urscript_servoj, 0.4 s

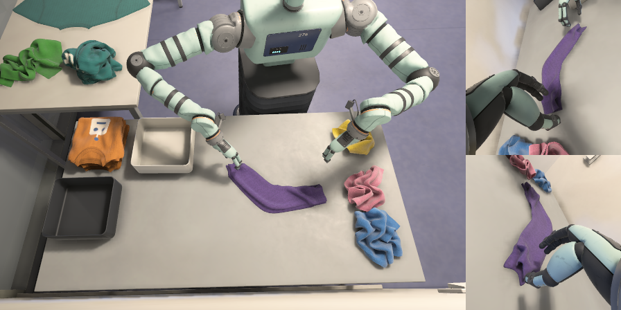R joints 29 86 -35 127 70 -38 31, 453 -261 818, 11 8 -99, 79 60 13, 48, tips 12 9 104, 18 70 105, 4 69 105. L joints 74 51 -46 106 103 -88 32, 517 76 922, -4 7 -100, -50 86 9, 39, tips 12 -14 104, 18 -65 105, 3 -65 105. Torso joints 176. Base. Camera 888 -284 1797, -42 3 -91, 13 99 -3
servoj([0.5031, 1.5074, -0.6186, 2.2136, 1.2148, -0.6647, 0.5368]) # right
rq_move(104) # right
set_thumb([0.012, 0.009, 0.104]) # right
set_index([0.018, 0.070, 0.105]) # right
set_middle([0.004, 0.069, 0.105]) # right
servoj([1.2932, 0.8846, -0.8061, 1.8568, 1.8054, -1.5402, 0.5545]) # left
rq_move(133) # left
set_thumb([0.012, -0.014, 0.104]) # left
set_index([0.018, -0.065, 0.105]) # left
set_middle([0.003, -0.065, 0.105]) # left
set_torso([0.176])
set_base([0.000, 0.000, 0.0000])

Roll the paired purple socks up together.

servoj([0.4847, 1.4189, -0.6459, 2.1712, 1.1321, -0.6754, 0.5378]) # right
rq_move(103) # right
set_middle([0.004, 0.070, 0.105]) # right
set_base([0.000, 0.000, 0.0003])
